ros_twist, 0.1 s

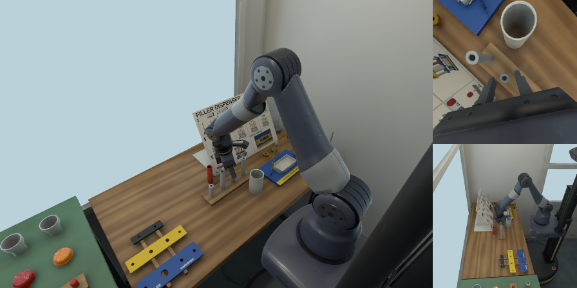R 475 -7 76, -13 -22 -97, -86 51 0, 43. Base. Camera -45 483 778, 62 -49 -62, -64 -77 -3

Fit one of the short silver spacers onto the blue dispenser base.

twist: {linear: {x: -0.001, y: -0.013, z: -0.048}, angular: {x: 0.00, y: 0.00, z: 0.00}}
gripper: {position: 0.043}
cmd_vel: {linear: {x: 0.000, y: 0.000}, angular: {z: 0.00}}
